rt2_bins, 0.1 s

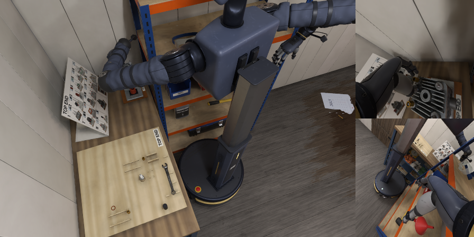R 17 -466 242, 0 0 -100, 13 99 0, 96, tips 15 -12 123, 21 106 124, 4 106 125, -13 107 122, -28 104 102. L 644 268 189, 4 0 -100, -93 -37 -4, 29, tips 15 -24 124, 24 -69 125, 7 -69 125, -10 -41 66, -21 -39 59. Base. Camera -430 560 1135, 47 -30 -83, -59 -81 -4

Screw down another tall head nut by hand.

0 128 128 128 128 128 128 0 128 128 128 128 128 128 128 128 128 128 128 128 128 128 128 128 128 128 126 128 168 176 128 128 128 128 128 128 128 128 128 128 128 128 128 128 128 128 128 128
